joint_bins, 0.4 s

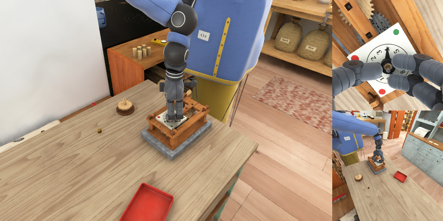R joints 120 18 -110 114 -70 21 146, 648 27 127, 0 0 -100, 78 62 0, 9, tips 0 -18 159, 15 14 161, -15 11 161. Torso joints 563. Base. Camera 1211 290 687, -67 -34 -65, -48 87 4

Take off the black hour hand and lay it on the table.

132 128 127 127 129 132 128 0 128 128 128 128 128 128 128 128 128 129 128 128 128
